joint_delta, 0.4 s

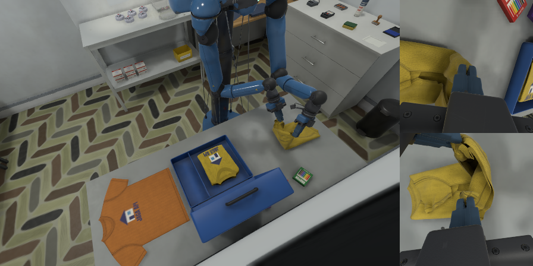R joints -38 4 116 -16 -87 43, 489 28 933, 59 11 -80, -8 -98 -20, 3. L joints -11 26 87 22 -95 15, 615 27 928, 20 -43 -88, -7 -90 42, 3. Torso joints 681. Base. Camera 874 -653 1823, -51 21 -83, 48 87 -8

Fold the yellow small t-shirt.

R485525499503486517497 L540505510551478487497 B500500500
